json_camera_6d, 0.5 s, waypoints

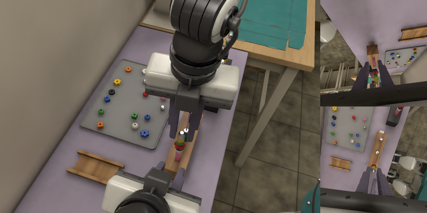R 42 48 521, -3 61 79, 98 19 -11, 21. L 19 125 527, 22 -9 97, -94 -28 19, 28. Base. Camera 605, 3 -61 -79
{"right": {"position": [0.042, 0.048, 0.521], "rotation": [0.219, -0.772, 0.597, 0.975, 0.192, -0.110], "gripper": 0.021}, "left": {"position": [0.019, 0.125, 0.527], "rotation": [-0.252, 0.957, 0.143, -0.943, -0.276, 0.187], "gripper": 0.028}, "base": [0.000, 0.000, 0.000]}

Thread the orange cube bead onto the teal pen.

{"right": {"position": [0.017, 0.029, 0.522], "rotation": [-0.616, -0.641, 0.457, 0.786, -0.465, 0.407], "gripper": 0.021}, "left": {"position": [0.019, 0.125, 0.528], "rotation": [-0.267, 0.952, 0.150, -0.939, -0.292, 0.183], "gripper": 0.028}, "base": [-0.001, 0.000, 0.000]}
